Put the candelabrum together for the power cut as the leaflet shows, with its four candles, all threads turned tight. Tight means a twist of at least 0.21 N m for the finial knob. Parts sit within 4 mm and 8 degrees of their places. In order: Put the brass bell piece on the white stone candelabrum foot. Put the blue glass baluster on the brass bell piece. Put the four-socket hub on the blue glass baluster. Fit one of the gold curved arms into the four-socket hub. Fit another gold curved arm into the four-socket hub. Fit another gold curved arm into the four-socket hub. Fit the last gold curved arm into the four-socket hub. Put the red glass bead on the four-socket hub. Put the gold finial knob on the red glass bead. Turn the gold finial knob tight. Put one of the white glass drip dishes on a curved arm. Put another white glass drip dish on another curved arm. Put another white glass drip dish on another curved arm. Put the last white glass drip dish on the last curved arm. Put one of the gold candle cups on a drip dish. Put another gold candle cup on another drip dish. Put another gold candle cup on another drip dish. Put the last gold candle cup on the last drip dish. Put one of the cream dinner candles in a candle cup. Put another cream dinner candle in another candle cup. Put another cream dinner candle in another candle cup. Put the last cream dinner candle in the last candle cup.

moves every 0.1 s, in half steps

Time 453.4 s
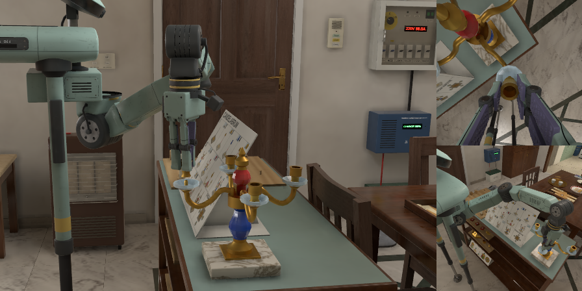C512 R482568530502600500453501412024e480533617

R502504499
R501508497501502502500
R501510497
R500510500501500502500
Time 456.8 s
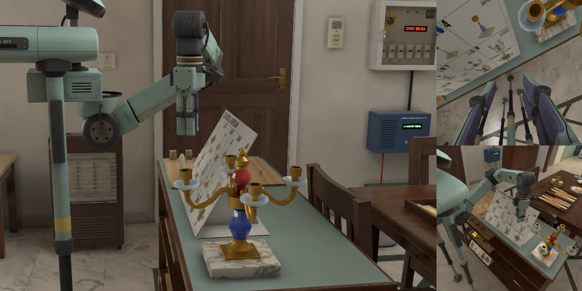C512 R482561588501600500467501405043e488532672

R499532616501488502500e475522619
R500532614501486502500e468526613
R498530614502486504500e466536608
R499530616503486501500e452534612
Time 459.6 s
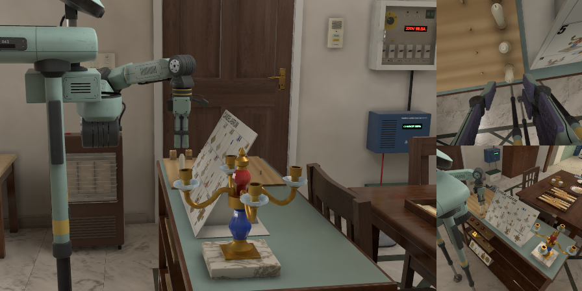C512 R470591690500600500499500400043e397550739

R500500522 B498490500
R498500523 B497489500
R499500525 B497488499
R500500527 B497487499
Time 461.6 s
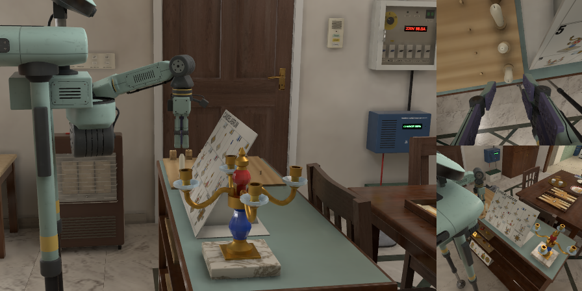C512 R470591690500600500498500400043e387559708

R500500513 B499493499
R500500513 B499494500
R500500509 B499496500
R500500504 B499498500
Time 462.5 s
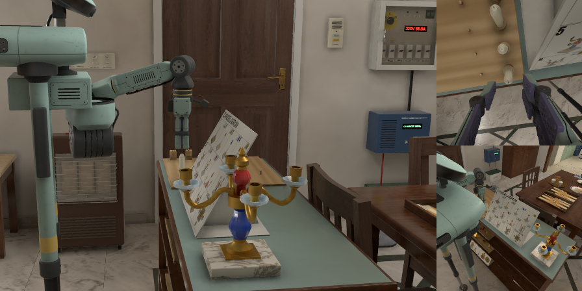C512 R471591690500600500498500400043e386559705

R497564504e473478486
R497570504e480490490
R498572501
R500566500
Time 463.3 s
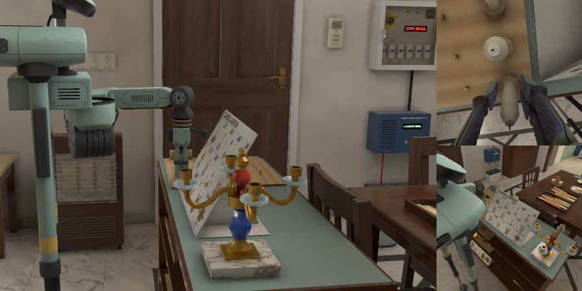C512 R470616691500600500498500400036e381563704

hold
R500498500500500500475
hold
R500500500
hold
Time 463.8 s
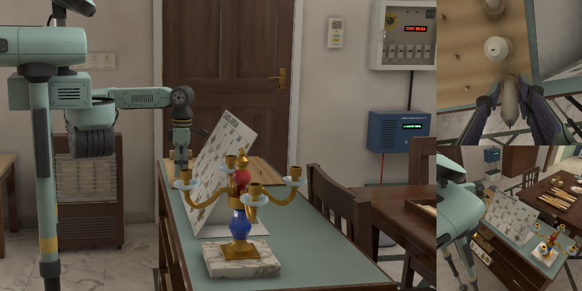C512 R470616691500600500498500400025e381562704

hold
hold
hold
R500500500500500500493
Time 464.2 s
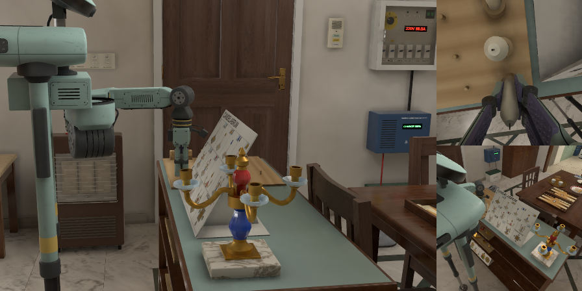C512 R470616691500600500498500400017e381563704

R500496500500500500504
R500476500
R501448497
R499420485
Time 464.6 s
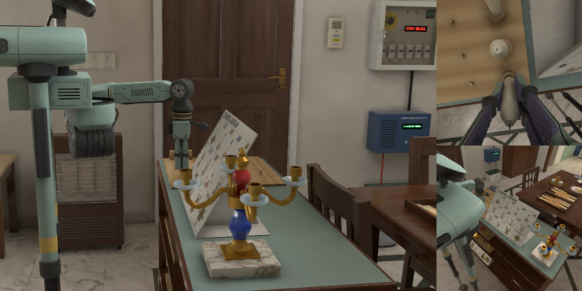C512 R470608690500600500498500400017e381560704

R500406469
R510404446
R520412428
R530426416
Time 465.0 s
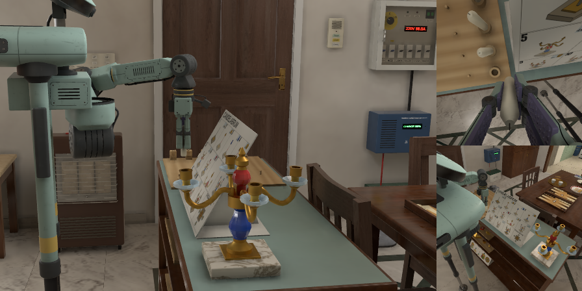C512 R473588677500600501498501400017e387547702

R539438407
R543452401500498500500e589462501
R545458396e600470500
R545462396e608480499
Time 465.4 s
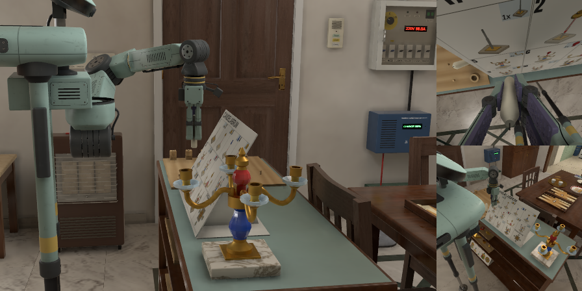C512 R483577655500600501499501400017e405537702

R541464393e607476488
R533468390e602472477
R527468387e603474470
R520470386500498500500e612486465
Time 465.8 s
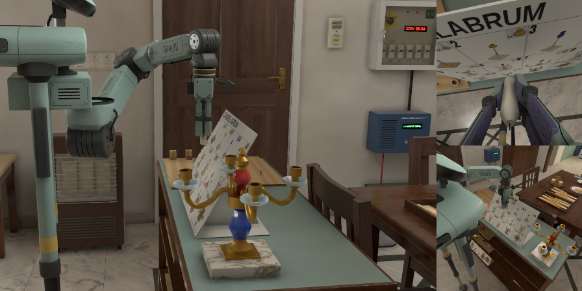C512 R489569631500600502499502400017e429531697

R516474386e619498460
R515476384e612492448
R514476382e609492436
R510478384e603492428
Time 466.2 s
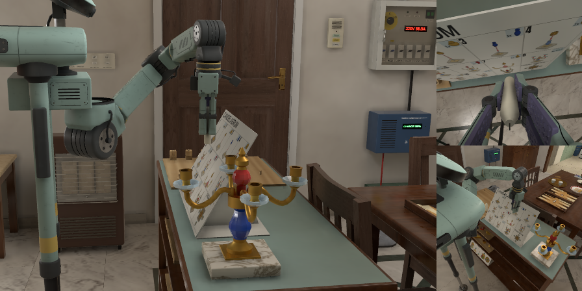C512 R492564605500600502500502400017e454529685

R508478385e594490419
R507476386e591496409
R504476385e582498403
R502474386500498500500e572498396
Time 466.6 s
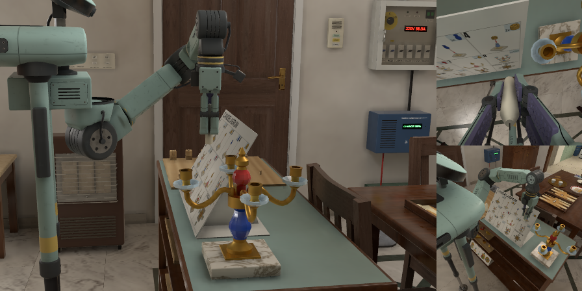C512 R494559580499600502500502400017e474527665

R502472386e554488391
R505474386e548494388
R507476386e540498385
R516484383e525494383
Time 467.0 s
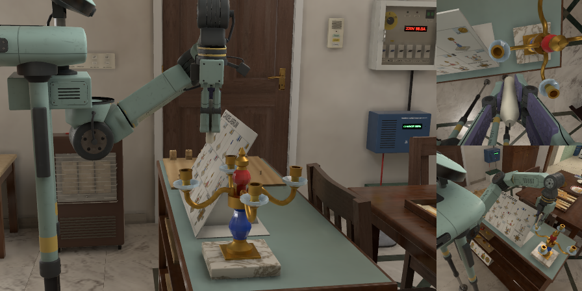C512 R495553554499600503501503400017e485526639

R529492386e512492387
R538500386e508498387
R546506389499498498500e501506388
R551512395e497514388
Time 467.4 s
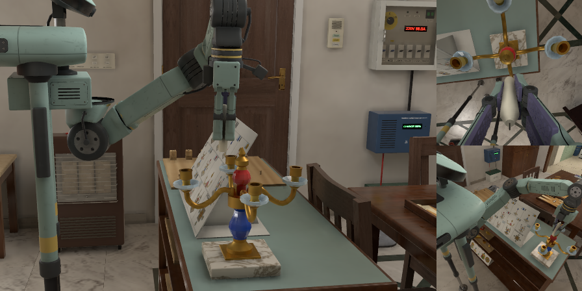C512 R503553530498600503502503400017e487525613

R556518395
R557524401
R556526408
R543526432
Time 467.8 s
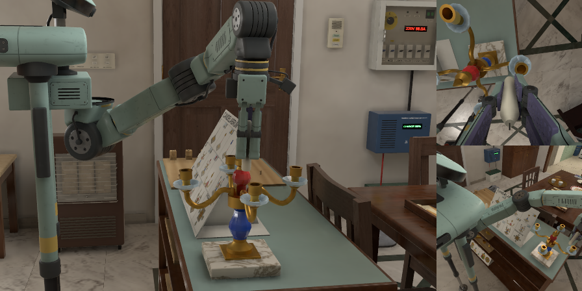C512 R514558509498600503502503400017e483531586

R528524457
R518516482
hold
R505500502
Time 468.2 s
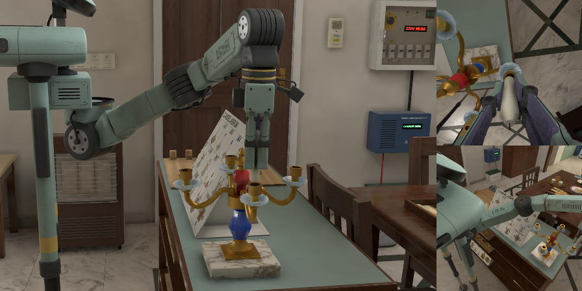C512 R517561505499600503502503400017e480534578

hold
hold
R500502500
R500504500
R501506497499500498500
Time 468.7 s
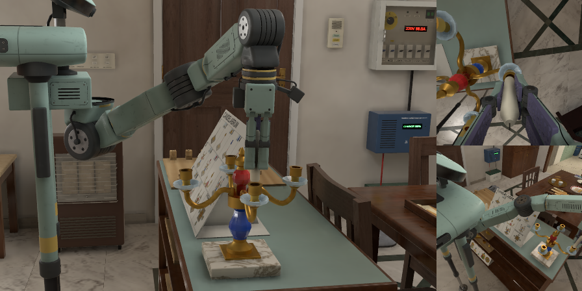C512 R517561505499600503502503400017e480534578

R501510497
R500510500
R501510502
R501510502
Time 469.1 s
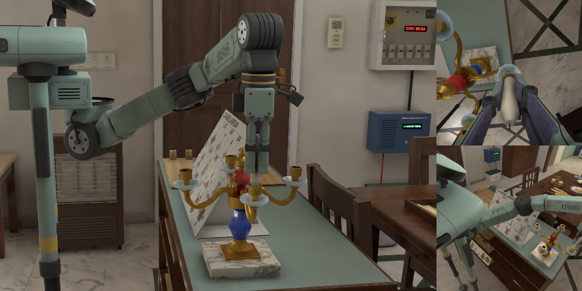C512 R517563505500600502502502400017e482535580

R500510500
R500510500
R500512500
R500510500
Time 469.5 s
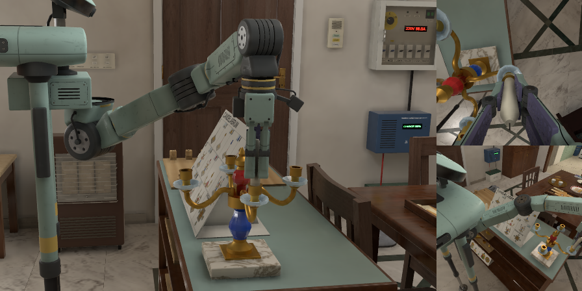C512 R517566505500600502502502400017e483535581

R500510500
R500508500
R500506500
hold
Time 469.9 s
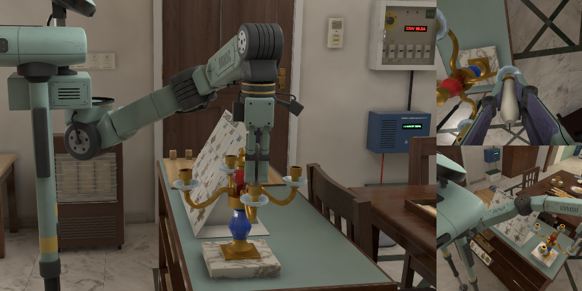C512 R517567505500600502502502400017e484536582

hold
R500500500500500500519
hold
hold
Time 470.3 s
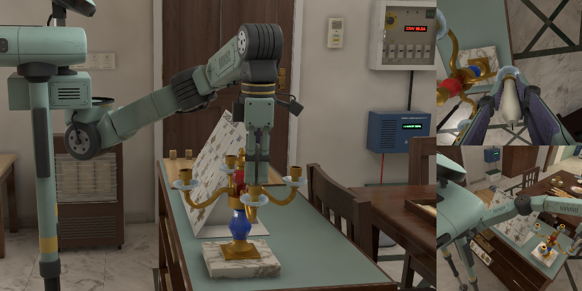C512 R517567505500600502502502400026e484536582

hold
hold
hold
R496498500
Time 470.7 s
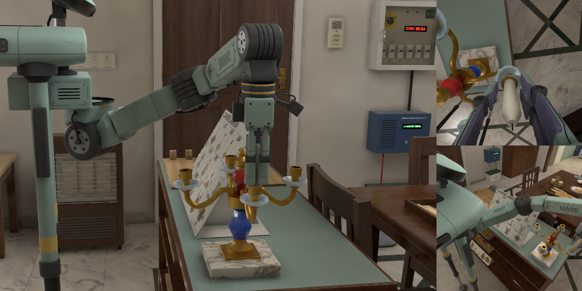C512 R517567505500600502502502400036e484536582

R478492500
R458484500
R448480512
R447482528
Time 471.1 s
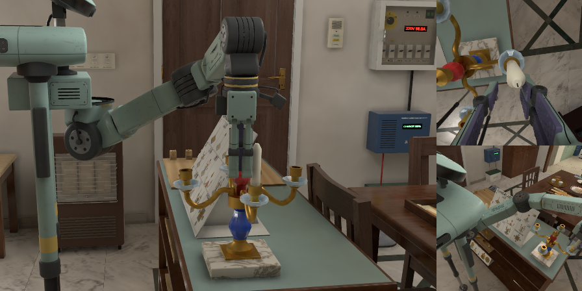C512 R508564506501600502502502400036e484533586

R445486556
R440488583501498502500
R443490601
R449492609
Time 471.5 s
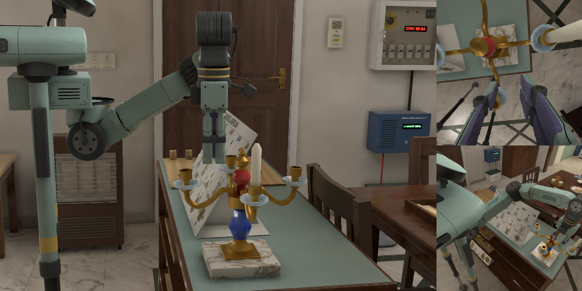C512 R495562525501600502503502400036e487528606

R462496614502498504500e507496615
R472500616e502504615
R484502619502498504500e495508614
R492502622501496502500e489514614
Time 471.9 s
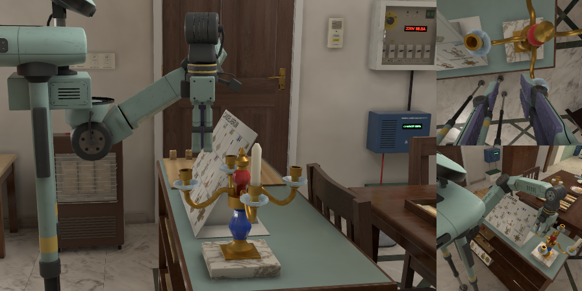C512 R490562550501600501505501400036e488528632

R501502622
R508504621501498502500
R508506623502496504500
R506504622e468536600
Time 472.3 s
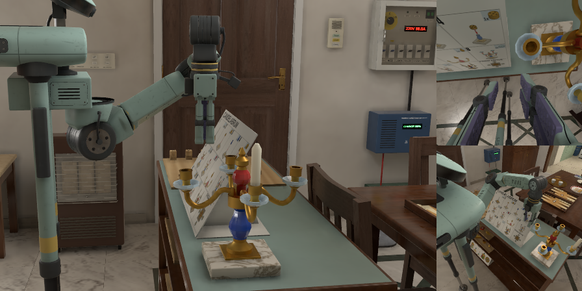C512 R491563577500600501507501400036e482533657

R502504623503496501500
R502504623e434518601
R500502624501496502500e413504600
R499502621501496502500e406502590
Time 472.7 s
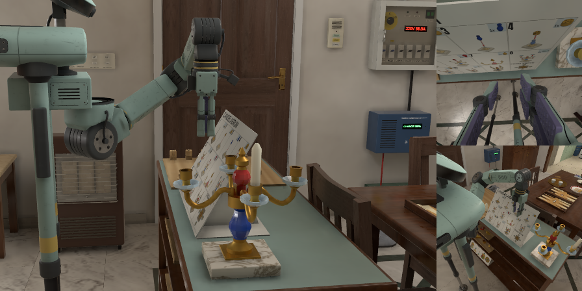C512 R491563603500600501510501400036e469538679

R499504621e395500582
R499504621500498500500e387494569
R493504619500496500500e388500559
R490504621e386502549
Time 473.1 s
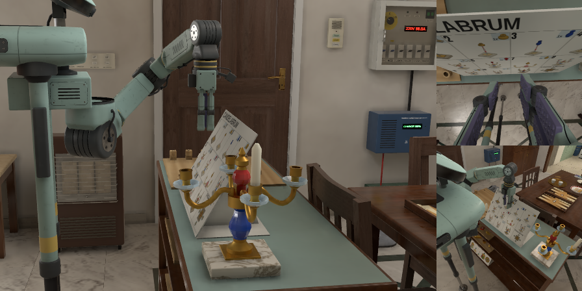C512 R490565629500600500512500401036e445539696

R485506621503496501500e378494537
R481506621e384498527
R477508618500498500500e389504518
R475514614500496500500e393502510
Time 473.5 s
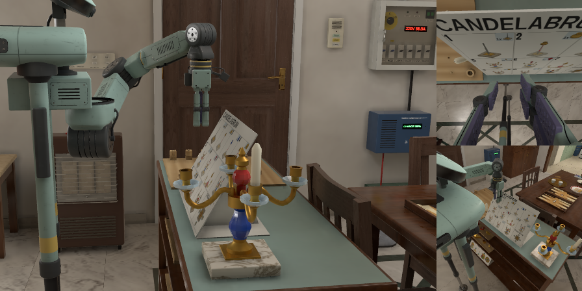C512 R485567656500600500514500401036e419539703

R475518617e402506505
R477522613e413500495
R485538612502498499500e433514499
R495552605e453518500
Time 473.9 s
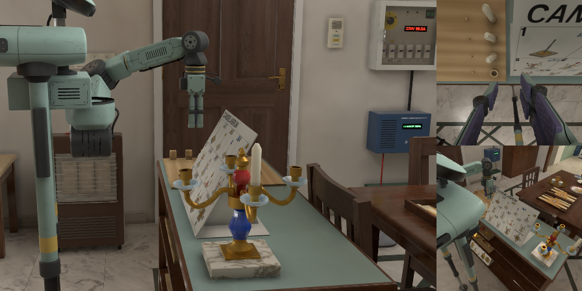C512 R481573680500600500516500401036e400541703

R512568585e473512500
R523578566503498501500
R523570538
R517554516
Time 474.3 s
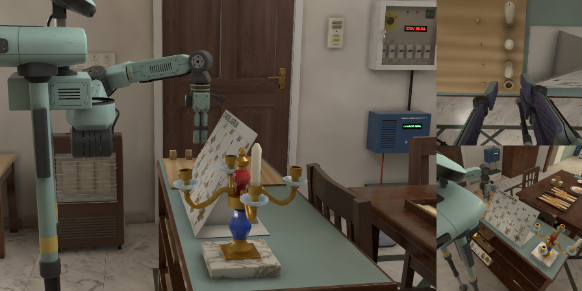C512 R485589693499600500517500401036e398546704

R509528505
hold
hold
R502500499
hold
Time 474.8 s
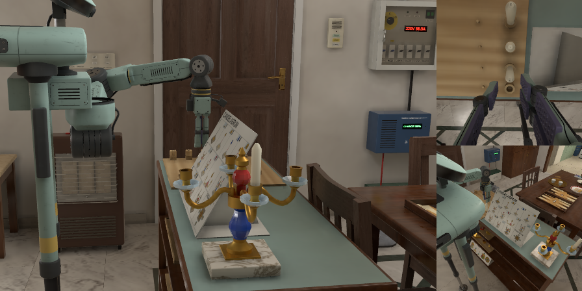C512 R485591693500600501517501401036e398548705

hold
R502524499
R502548499497500499500
R500564500
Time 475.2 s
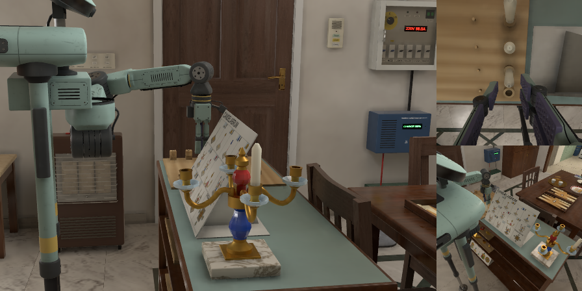C512 R486598693500600500517500401036e398550706

R498570501
R500574500
R500568500
R500550500
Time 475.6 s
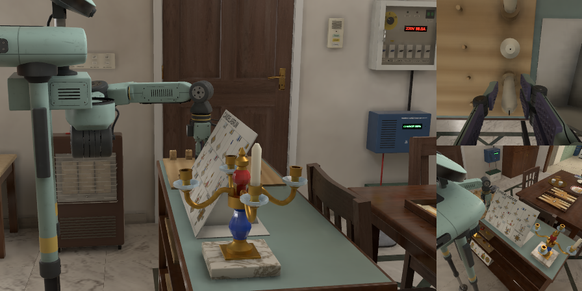C512 R486613693500600500517500401036e397558708

R500530500
R499514498
hold
hold
hold
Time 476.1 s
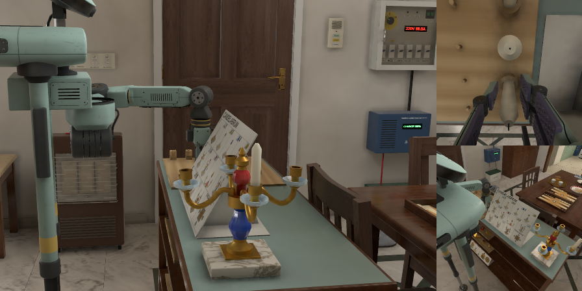C512 R486616693500600500517500401036e397560708

R501500502500500500475
hold
R500500500
hold
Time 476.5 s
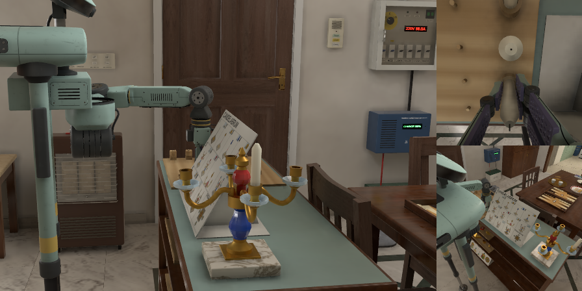C512 R486616693500600500517500401018e397560708

hold
hold
hold
R500500500500500500493
R500486500500500500504
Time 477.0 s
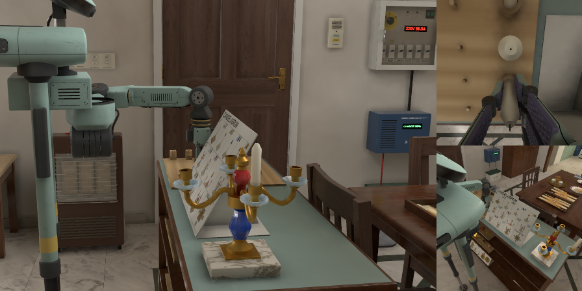C512 R486616693500600500517500401017e397560708

R500464500
R492440497
R480422492
R469412482
